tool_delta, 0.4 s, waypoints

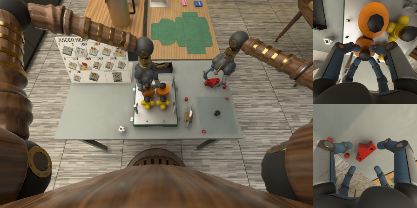R 388 748 560, 0 100 0, -10 0 99, 104, tips 0 -62 179, 61 0 179, 0 62 179, -62 0 179. L -53 702 465, 0 100 0, 87 0 -50, 44, tips 0 32 178, 31 0 179, 0 -32 179, -32 0 179. Base. Head 0 64. Camera 838, 0 90 44, 100 0 0

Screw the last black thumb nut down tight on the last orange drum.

R500500500500500501499t500501500i501500500m500500500r500500500 L500500500500500507491t500496500i496500500m500505500r506500500 B500500500 E498500
